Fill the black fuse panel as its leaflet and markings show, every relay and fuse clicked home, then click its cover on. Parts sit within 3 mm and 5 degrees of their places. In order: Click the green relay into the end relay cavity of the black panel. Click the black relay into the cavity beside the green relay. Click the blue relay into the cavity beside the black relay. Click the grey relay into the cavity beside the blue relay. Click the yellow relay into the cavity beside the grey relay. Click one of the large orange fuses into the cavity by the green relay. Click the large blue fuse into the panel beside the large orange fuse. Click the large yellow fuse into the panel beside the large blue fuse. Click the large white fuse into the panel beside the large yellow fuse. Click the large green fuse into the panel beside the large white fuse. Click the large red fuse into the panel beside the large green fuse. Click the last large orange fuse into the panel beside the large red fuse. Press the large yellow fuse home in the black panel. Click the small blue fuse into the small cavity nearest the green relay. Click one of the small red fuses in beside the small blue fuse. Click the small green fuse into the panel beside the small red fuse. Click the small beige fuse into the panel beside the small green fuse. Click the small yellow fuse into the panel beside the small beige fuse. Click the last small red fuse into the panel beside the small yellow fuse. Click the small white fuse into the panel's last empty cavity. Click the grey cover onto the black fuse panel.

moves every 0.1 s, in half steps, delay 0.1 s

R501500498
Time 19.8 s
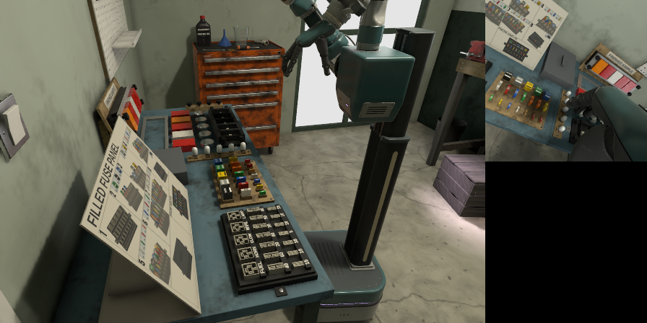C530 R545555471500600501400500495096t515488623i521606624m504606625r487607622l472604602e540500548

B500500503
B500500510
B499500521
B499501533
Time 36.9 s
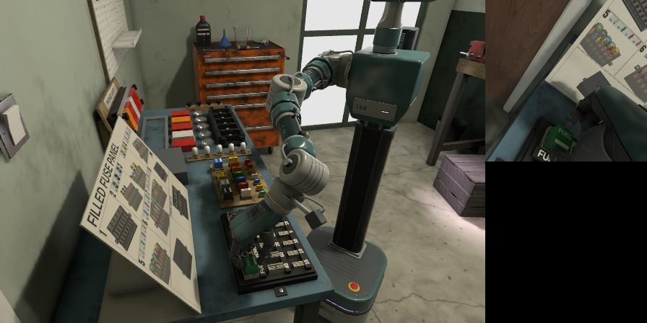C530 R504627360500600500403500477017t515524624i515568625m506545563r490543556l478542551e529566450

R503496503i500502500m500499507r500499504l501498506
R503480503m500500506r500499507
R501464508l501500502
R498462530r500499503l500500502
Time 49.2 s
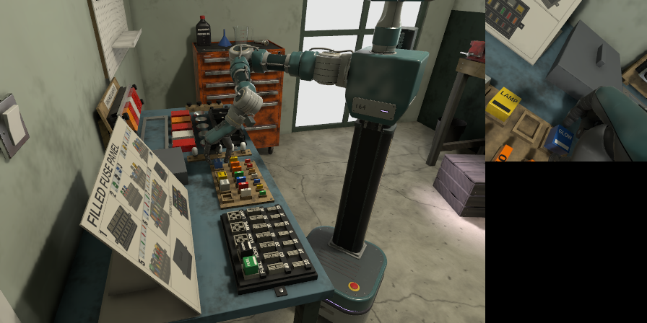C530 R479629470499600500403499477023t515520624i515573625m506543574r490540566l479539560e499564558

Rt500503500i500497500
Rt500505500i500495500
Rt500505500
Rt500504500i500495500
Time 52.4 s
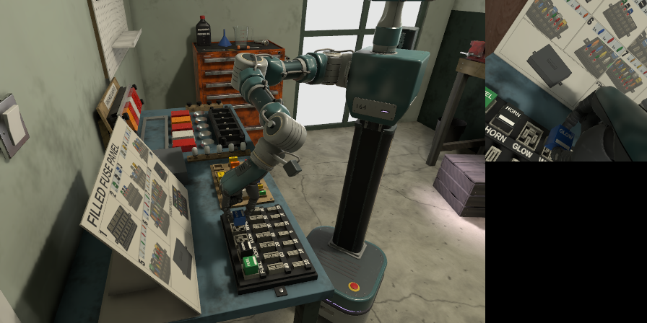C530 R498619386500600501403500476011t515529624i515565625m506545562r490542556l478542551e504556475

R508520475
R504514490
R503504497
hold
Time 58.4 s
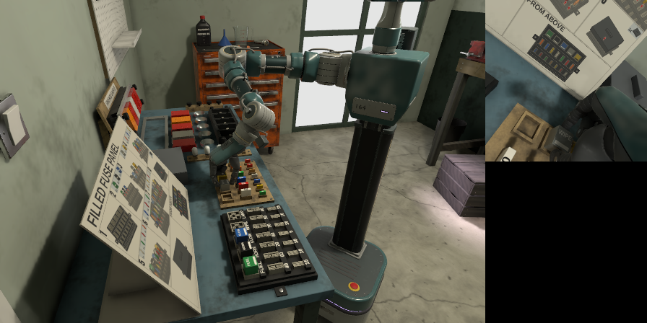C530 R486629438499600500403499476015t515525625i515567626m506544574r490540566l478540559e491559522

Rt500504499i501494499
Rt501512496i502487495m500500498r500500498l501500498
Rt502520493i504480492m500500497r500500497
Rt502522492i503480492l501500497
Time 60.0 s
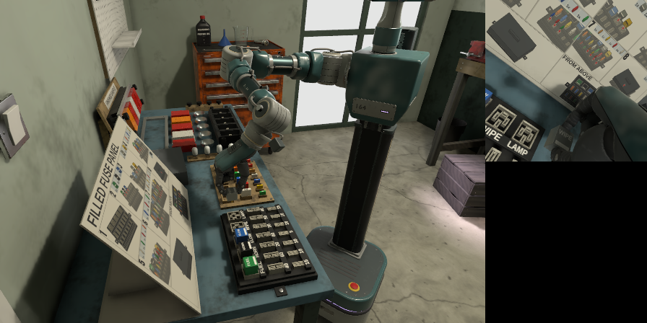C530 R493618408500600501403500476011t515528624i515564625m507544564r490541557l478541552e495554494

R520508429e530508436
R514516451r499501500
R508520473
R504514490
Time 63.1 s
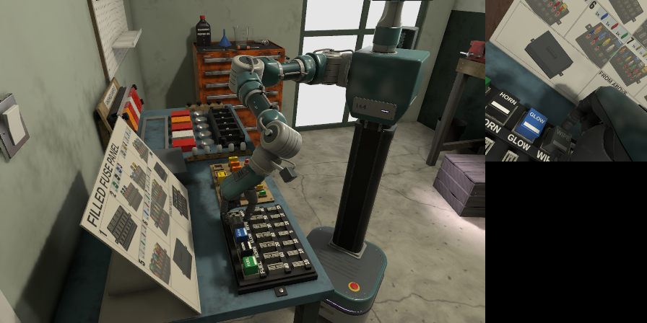C530 R497624392500600500403500476018t515523624i515568625m507545563r490542557l478542551e502558478

R491474556m499499507r500499503l501499503
R485486580m499500505r500500502l500500503
R482494593r500500502l500500502
R481498595e472496587
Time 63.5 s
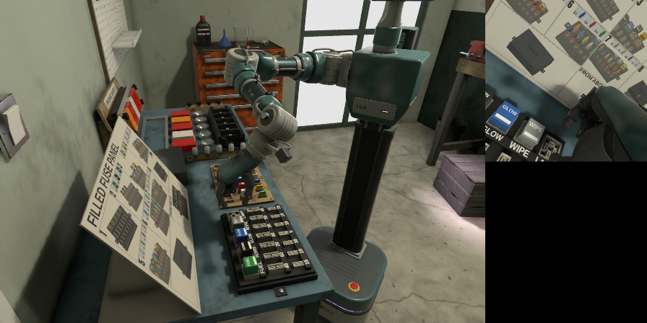C530 R494618403500600500403499476022t515521624i515572625m506543572r490540562l478540556e497555489

R481500595m500500501r500500502e476498591
R482500596r500500502l501500501e482498593
R481498598
R482498596502502501500
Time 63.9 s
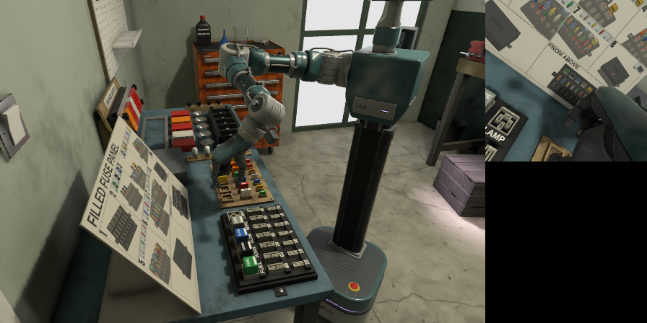C530 R489618423499600499403499476022t515521624i515573625m506543574r490540565l478540558e492554509

R482502593r500500501l500499501
R484508582
R487514569
R494524543
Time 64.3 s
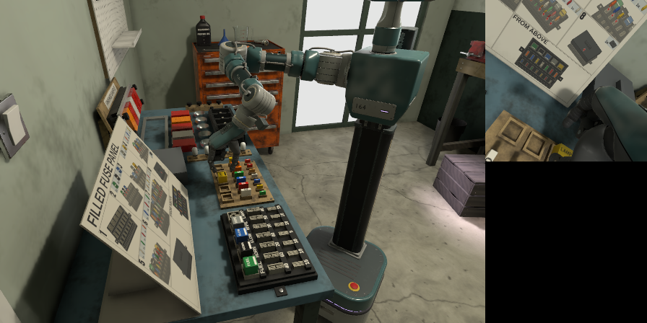C530 R485618443499600500403499477022t515521624i515573625m506543574r490540566l478539559e491556529

R497528521
R500518506
hold
R503498500
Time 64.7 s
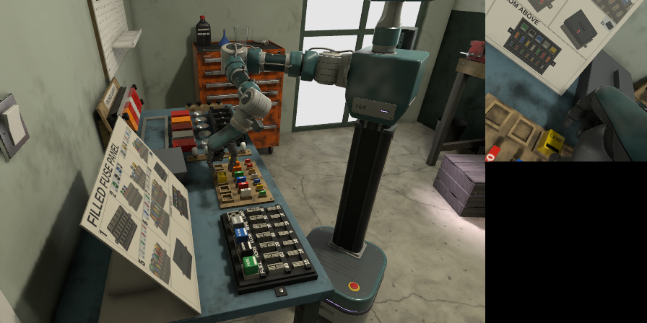C530 R484623449499600500403499477022t515521624i515573625m506543574r490540566l478539560e492559535

hold
R503500500
R503512500
R503524500
R503526500
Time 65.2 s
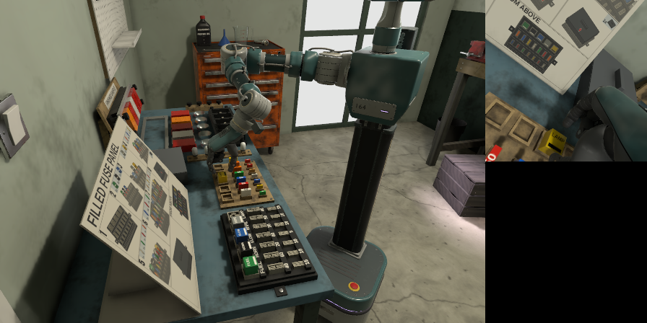C530 R484625449499600500403499477022t515521624i515573625m506543574r490540566l478539560e492559535

R503522503e500500497
R503512503
hold
hold
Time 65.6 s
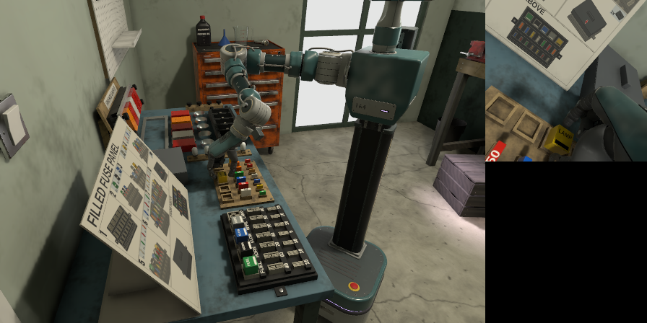C530 R484629449499600500403499477022t515521624i515573625m506543574r490540566l478539560e491560534

Rt500503500i500497500
Rt500505500i500495500
Rt500505500
Rt500504500i500495500
Rt500504500i500495500
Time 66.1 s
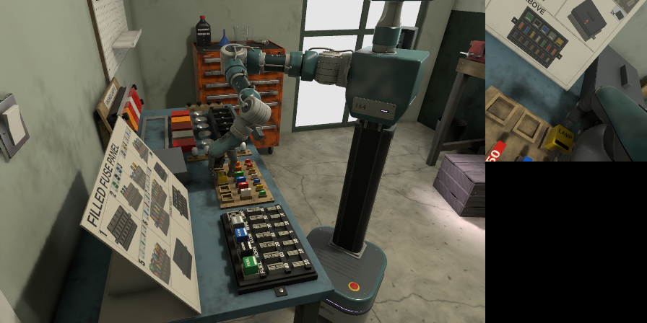C530 R484629449499600500403499477016t515525624i515569626m506543574r490540566l478539560e491560534

Rt500504500i500495500
Rt500501500i499499500
Rt501507498i501492498m500501500r500500499l501500499
Rt501515496i502484495m500500497r500500497l501500497
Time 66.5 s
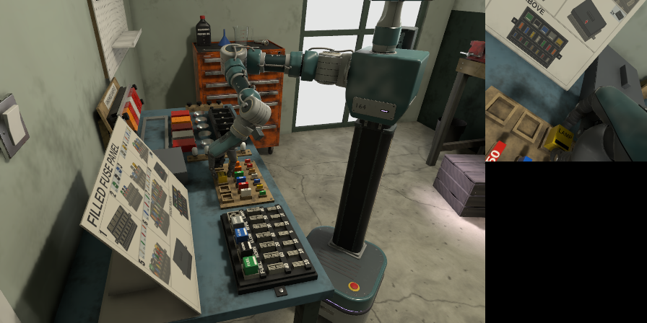C530 R484629449499600500403499477013t515527625i515566626m506543574r490540566l478539560e491560534

Rt502521493i504478492
R503496500m500500497r500500497
R503478500t502521493m500500497r500500497l501501497
R503460497i502479492m500500497
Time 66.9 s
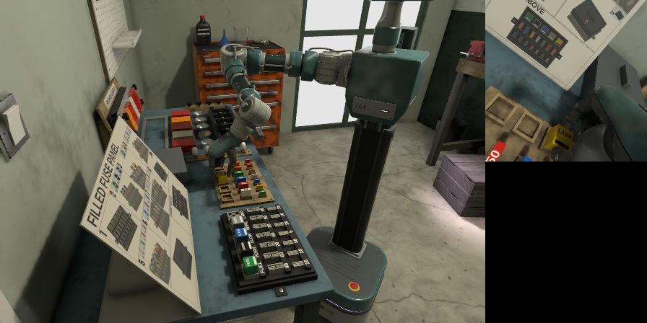C530 R484628449499600500403499477010t515529624i517565625m506543570r490540563l479539557e491560534

R507446483m500500497r500500497
R513444464m500500497r500501497l500500498
R518462434
R523484411m500500497r500501497l500500498e497482407
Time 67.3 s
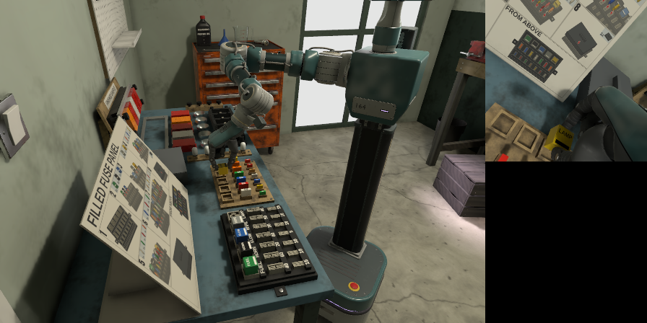C530 R485618444499600500403499477010t515529624i516564625m506543567r490541559l479540554e491557531

R525496399e502486395
R526498398e508494397
R526500401i503479493m500501498r500501499l500501499e515498398
R526500403e521498404
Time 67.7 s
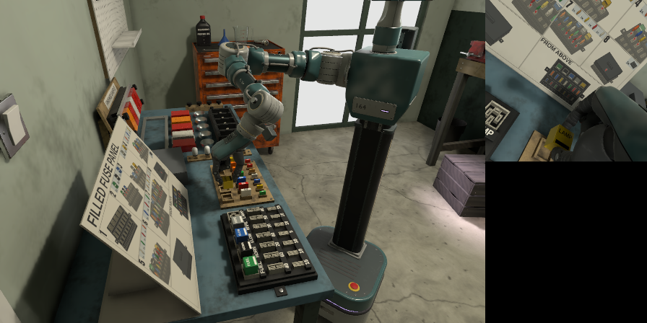C530 R490617422499600501403499477010t515529624i515564625m506543564r490541557l479540552e492554509

R523502414
R520508429m500501500r500501499l500501499
R513516452
R508522473
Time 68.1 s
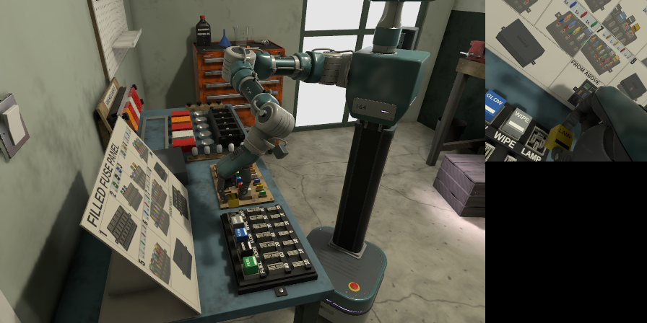C530 R494619405499600501403499477011t515529624i515565625m506545563r490542556l478541551e496554491

R505514488
hold
hold
hold
R503502503499498502500
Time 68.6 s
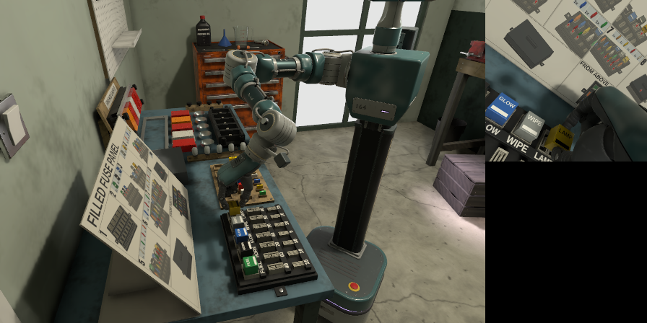C530 R494622402499600500403499477011t515529624i515565625m506545563r490543556l478542551e498556487

R503506503
R503508503500498503500
R502510501
R503514500
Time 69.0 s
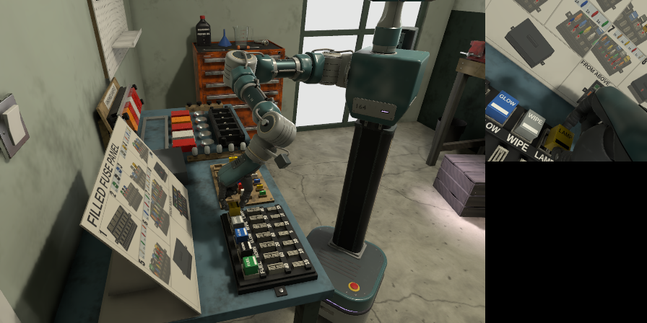C530 R494623403498600500403498476011t515529624i515565625m506545563r490543556l478542551e497557488

R502518501
R502528504
R503536505
R503534505
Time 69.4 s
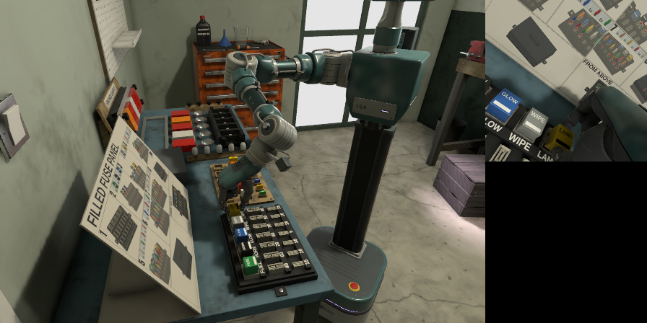C530 R495625402497600499403497476011t515529624i515565625m506545563r490543556l478542551e497558487

R502526504
R502508504e500498500
R502492501e501488498
R503492500
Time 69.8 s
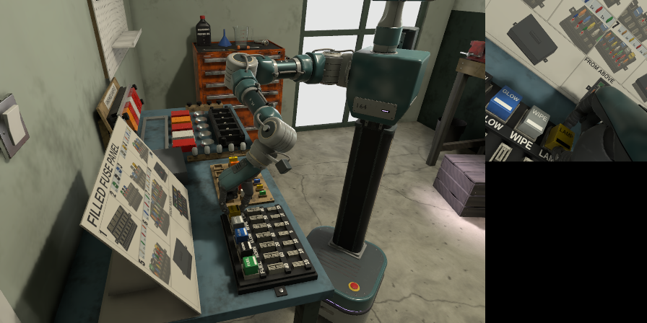C530 R494626403497600499403497476011t515529624i515565625m506545563r490543556l478542551e498559487

hold
R503492503
hold
R503494500t501516496i502484495
R503496500t500506499i501494499
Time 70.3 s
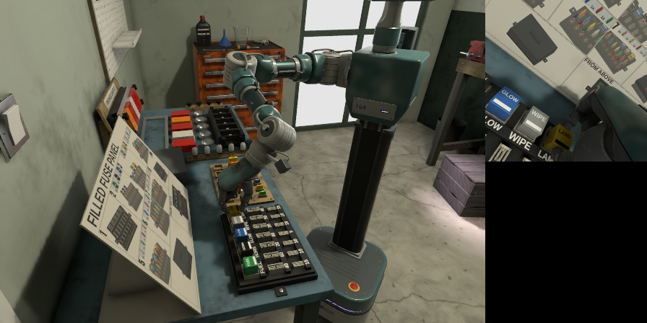C530 R494626402498600500403498476011t515528624i515565625m506545563r490543556l478542551e498558487

R503498500t500499500i500501500
Ri500501500
Rt500499500i500502500
R503496503t500498500i500502500
R503492503
R503478503t500494500i500506500m500500502r500498502l500499501
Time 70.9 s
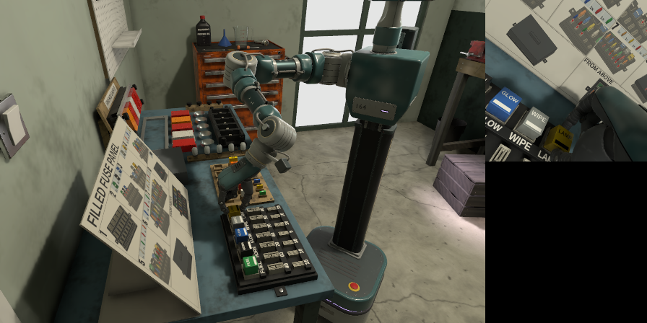C530 R494625403498600500403498476015t515526624i515567626m506545563r490543556l478542551e498557487

R503466508t500495500m500498507r500498506l501498505
R504466532m500498508r500500505l500499504
R504476556m500499507r500499504l500500505
R502486579m500500505r500500502l500499504
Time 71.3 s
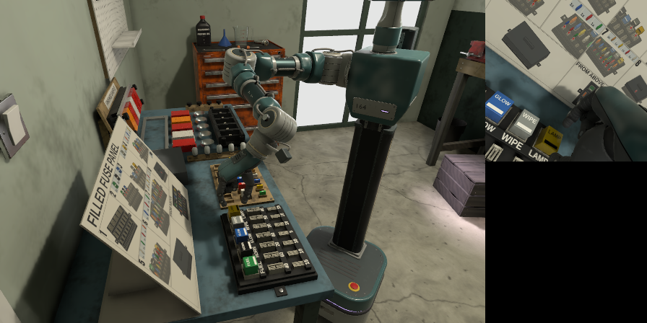C530 R495620405497600500403498476022t515521624i515573626m506543569r490541560l478540554e496555491

R503494591m500500502r500500502l501499504e478494582
R505500595501502498500m500500502r500500502e483496583
R506500596r500500502e486500589
R505500597r500500502l500500501e490504593
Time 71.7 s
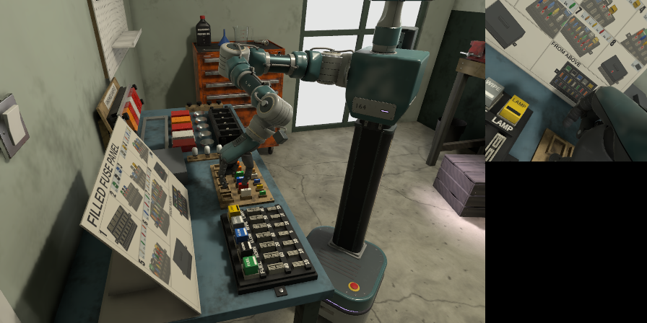C530 R494618424497600499403497476023t515520624i515574626m506543573r490541563l479539559e492554507

R503500596501500498500r500500502
R503500596
R505502595
R504508583
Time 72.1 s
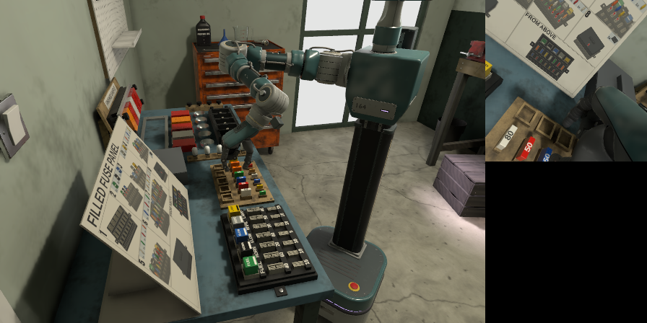C530 R495618445498600499403498476023t515520624i515574626m506543574r490541565l479539560e491555528

R503516566501500498500
R503524542
R503526521
R503518505
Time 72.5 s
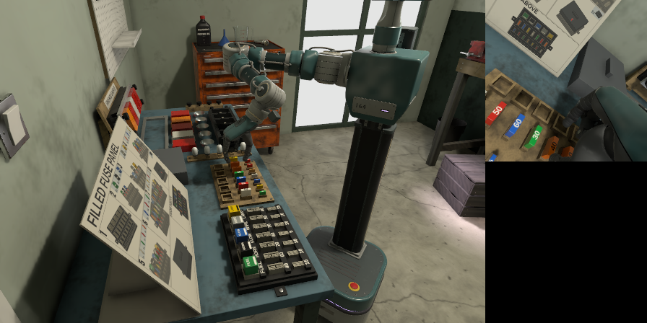C530 R495621459499600500403499477023t515520624i515574626m506543574r490541566l479539560e493559543

hold
hold
hold
R502508501
R502520501
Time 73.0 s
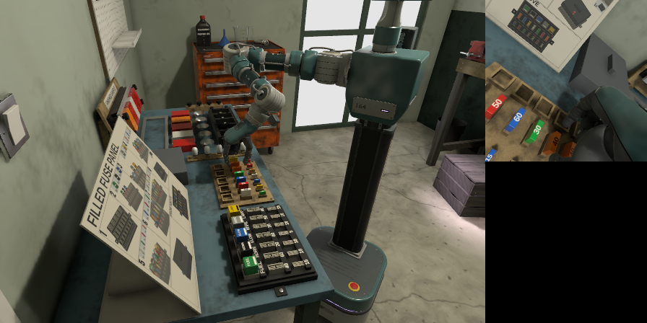C530 R495623460499600500403499476023t515520624i515574626m506543574r490541566l479539560e493560543

R503524500
R503520500
R503512500
hold
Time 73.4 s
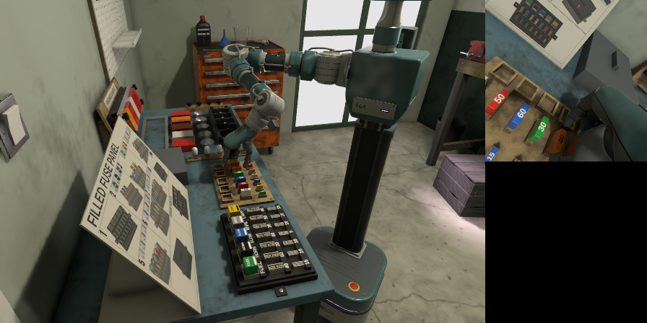C530 R495628460499600500403499477023t515520624i515574626m506543574r490541566l479539560e493561543

hold
Rt500503500i500495499
Rt500505500i500493499
Ri500494500
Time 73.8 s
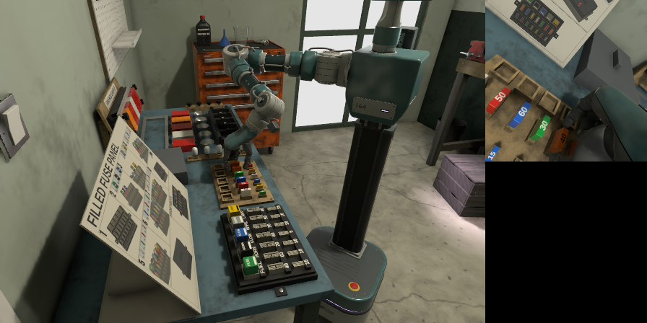C530 R495628460499600500403499477021t515521624i515571625m506543574r490541566l479539560e493562543

Rt500504500i500496500
Rt500504500i500496500
Rt500504500i500495500
Rt501504499i501495499
Rt501512497i502487496m500500498r500500498l500500498
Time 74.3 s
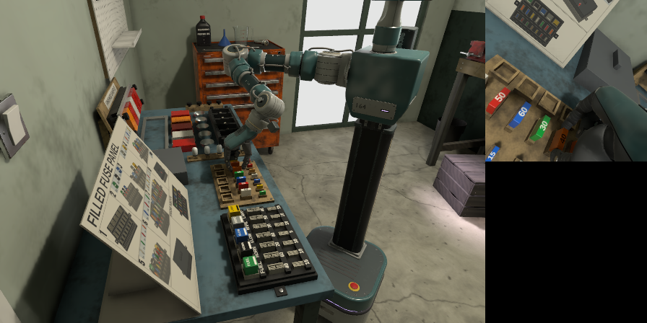C530 R495628460499600500403499477014t515526625i515567626m506543574r490541566l479539560e493562543

Rt502521493i503479492m500500497r500500497l501500497
Rt502522493i503479493m500500497
R503496500t502523493i503479493m500500497r500500497l501501497
R503478500m500500497r499500497e503490503
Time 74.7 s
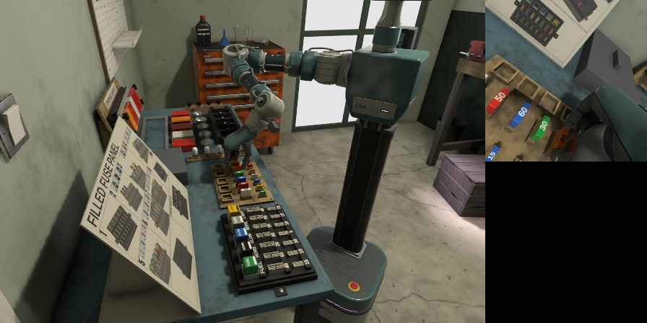C530 R495628460499600500403499477012t515527624i515565625m506543571r491540563l479539557e493562543

R504460498m500500497l500500498e503480503
R508446485m500500497r500500497l500500498e499480492
R511442467
R517460438m500500497r500501497l500501498
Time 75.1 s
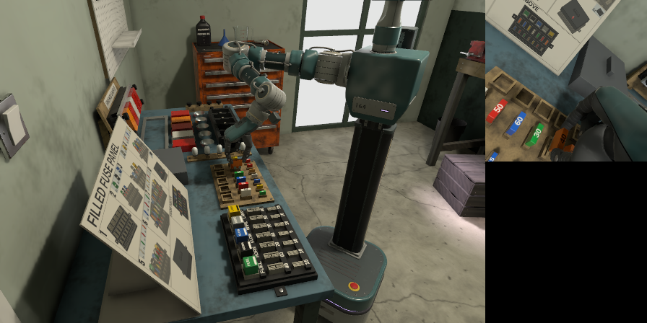C530 R496620458499600500403499477012t515527624i515565625m507543567r490540559l479540554e493558542

R521482412
R525496399
R526498401m500501498r500501499l500501498e500486391
R526498403e506488399
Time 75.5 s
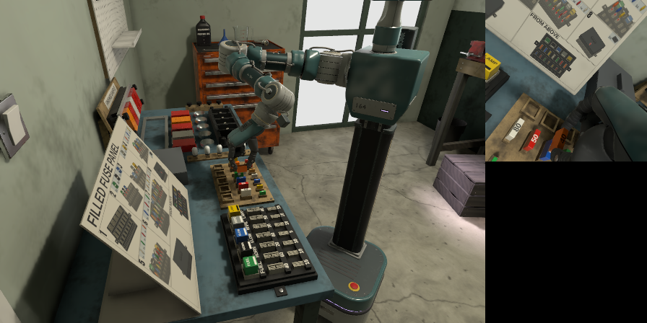C530 R500616439499600501403499476012t515527624i515565625m507543565r490541557l478541552e491555523

R525498402e513492400
R525500402m500501499r499501499e519496402
R525498402
R525498402
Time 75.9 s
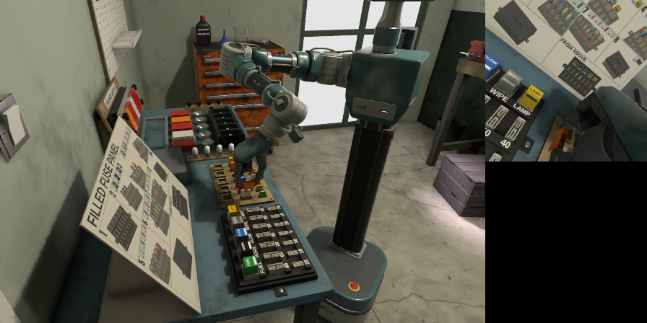C530 R504616418499600501403499477013t515527624i515565625m507545563r490542556l478542551e494552500

R526500403498500499500
R525500402
R525500402e547504413
R526498401
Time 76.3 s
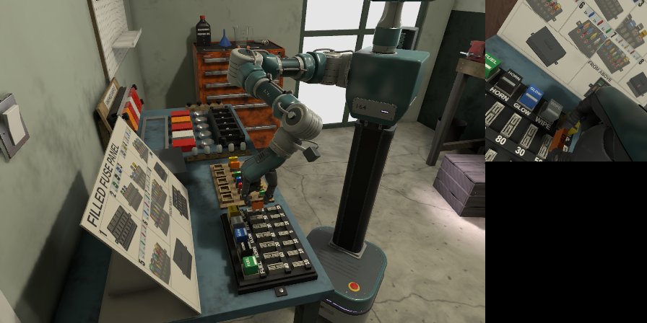C530 R509617397500600501403501477013t515527624i515565625m507545563r489543556l478542551e501554481

R526498401
R525498402
R522500405
R521502415
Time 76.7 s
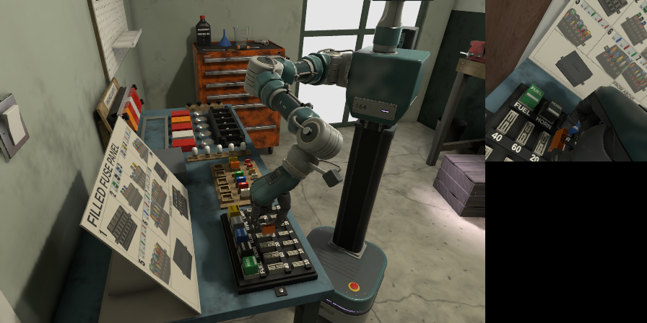C530 R515617375501600501403501477013t515527624i515565625m507545563r489543556l478542551e514556463

R518506431
R511514451
R505520473
R502514489
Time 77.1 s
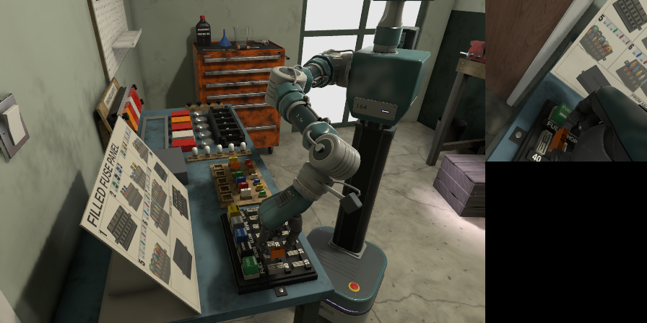C530 R518620361501600501403501477013t515527624i515565625m507545563r489543556l478542551e528560450

hold
R503500503499500502500
hold
hold
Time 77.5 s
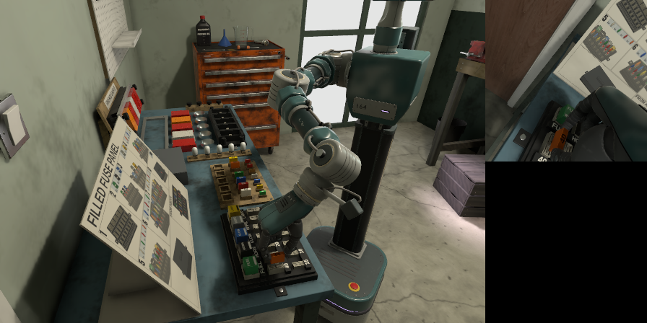C530 R518621361500600500403500477013t515527624i515565625m507545563r489543556l478542551e530562449

R500502503
R500506503502500501500
R502508501
R503510500
R502514501
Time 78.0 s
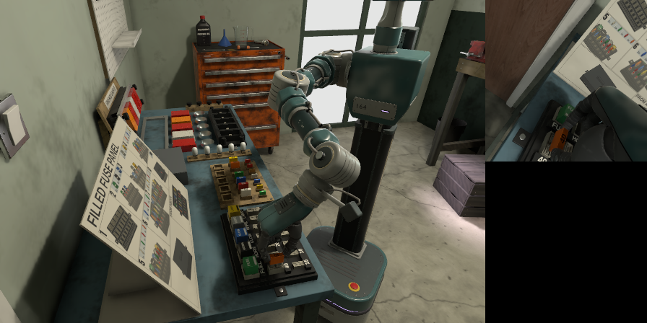C530 R518623361500600501403500477013t515527624i515565625m507545563r489543556l478542551e530562449

R502516501e507504495
R503518503
R503518503
R502520504
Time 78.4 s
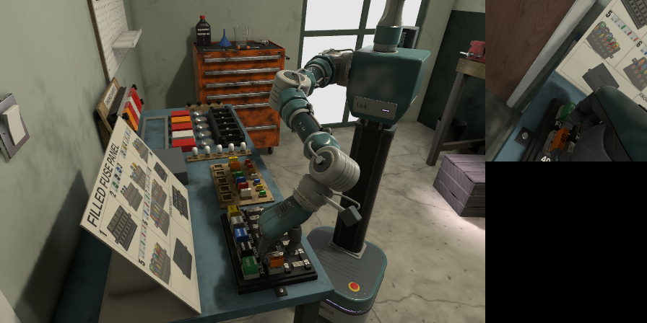C530 R518625361499600501403500477013t515527624i515565625m507545563r489543556l478542551e531563448

R502522504
R503524503
R503526503
R502514501
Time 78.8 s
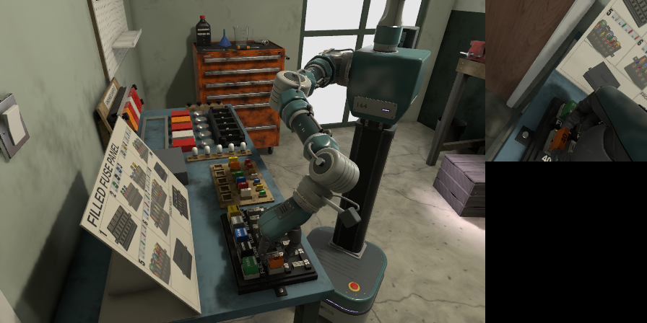C530 R518626361499600500403499477013t515527624i515565625m507545563r489543556l478542551e531564449

R503502500
R503498500
R502498501
hold
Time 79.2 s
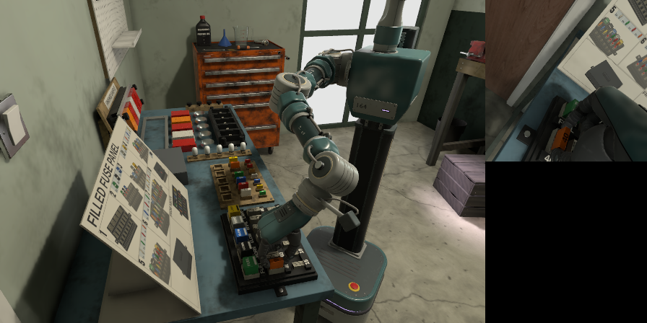C530 R518627361500600501403500477013t515527624i515565625m507545563r489543556l478542551e531564448

hold
Rt501517495i503483495
Rt500506499i501494499
Rt500499500i500501500
R502498501t500499500i500501500
Rt500499500i500502500
Rt500498500i500502500
Rt500495500i500506500m500499502r500499501l500499501
